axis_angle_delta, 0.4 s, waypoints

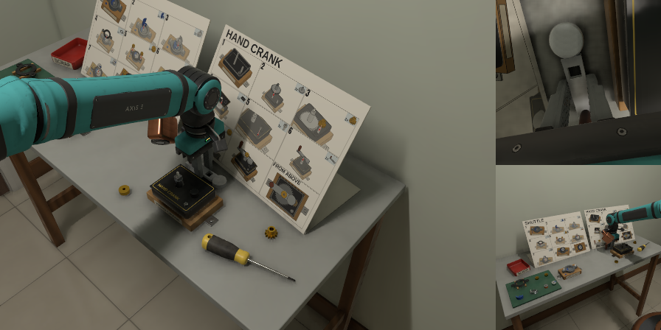R 625 245 817, 0 -1 -100, -94 -35 0, 21. Base. Camera 346 -488 1602, 34 62 -71, 88 -48 0

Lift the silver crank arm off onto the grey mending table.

position: 0.0 0.0 -0.2; rotation: 0.38 -0.93 0.02 0.1; gripper: 0.0
base: 0.0 0.0 0.0
